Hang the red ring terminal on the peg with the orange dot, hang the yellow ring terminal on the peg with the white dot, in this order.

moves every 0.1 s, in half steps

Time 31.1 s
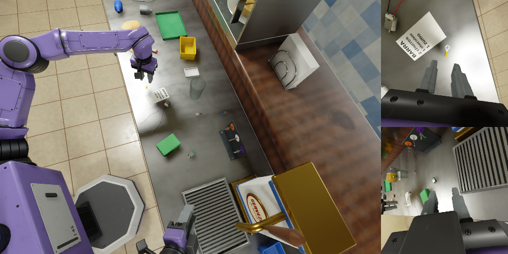C568 R518652238538567563527557423030e486635123 L472680373499600498405500530030e393621346

L499530498500498500500
L497550497
L495560497500498500492
L495554497
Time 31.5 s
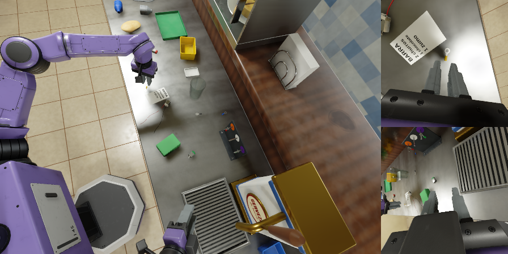C568 R518652238538567563527557423030e486635123 L471687372499600498404500529019e392624347

L497542497
L499530498
L499524498
L500514500
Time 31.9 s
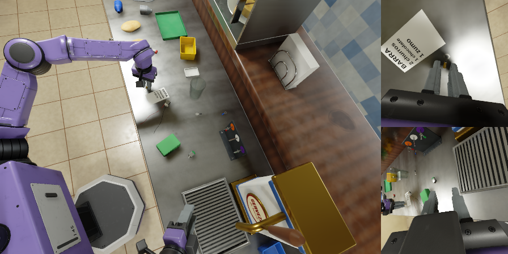C568 R518652238538567563527557423030e486635123 L471693372499600498404500529019e392626348

hold
hold
L500500500500500500482
hold
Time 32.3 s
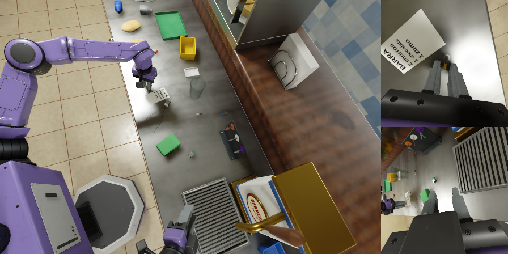C568 R518652238538567563527557423030e486635123 L471694372499600498404500529019e392627349

hold
hold
hold
hold
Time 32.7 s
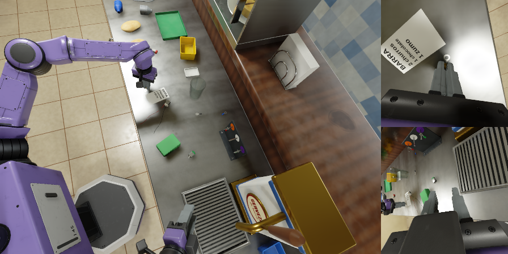C568 R518652238538567563527557423030e486635123 L471694372499600498404500529005e392627349

hold
hold
hold
hold
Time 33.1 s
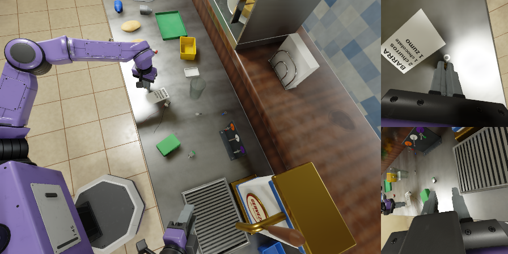C568 R518652238538567563527557423030e486635123 L471694372499600498404500529005e392627349

hold
hold
hold
hold
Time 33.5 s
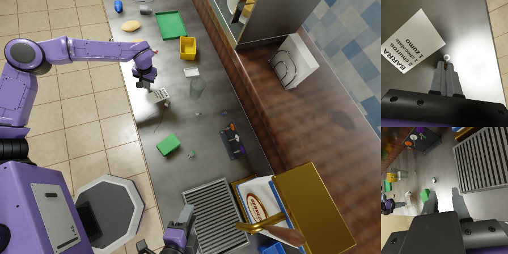C568 R518652238538567563527557423030e486635123 L471694372499600498404500529005e392627349

hold
hold
hold
hold
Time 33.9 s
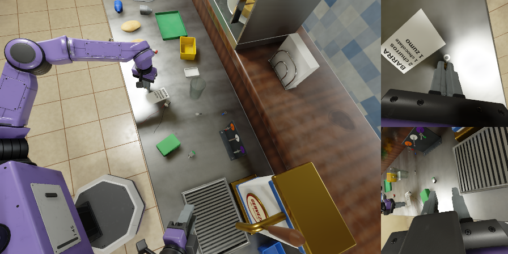C568 R518652238538567563527557423030e486635123 L471694372499600498404500529005e392627349

L500484500
L502464499500500498500
L513436491502502492500
L528416480504506484500
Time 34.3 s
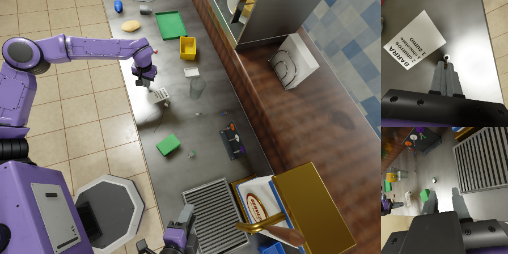C568 R518652239538567563527557423030e486635123 L471689372501600499404501529005e391625348

L546404462504510474500
L566400450507514465500
L579404437510516457500
L587414429514516452500
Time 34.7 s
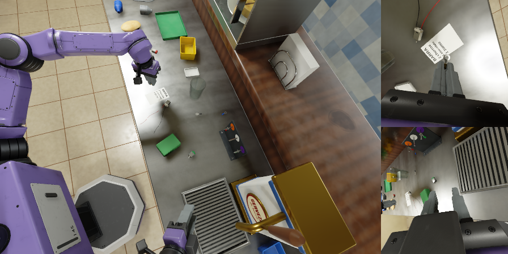C568 R518652238538567563527557423030e486635123 L481673364519598502408517536005e388620347

L593430415514516450500
L596448408514516450500
L598466400516516452500
L599482396516516452500
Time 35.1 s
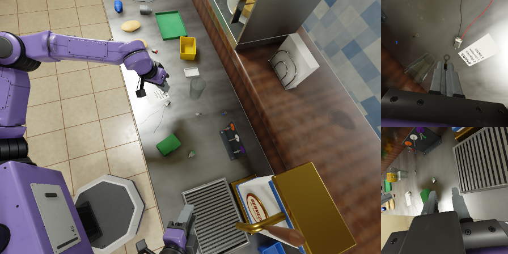C568 R518652238538567563527557423030e486635123 L497663350545589507420537546005e388620346

L598490394518516453500
L598492394518516453500
L596492394519514455500
L596492394519512455500
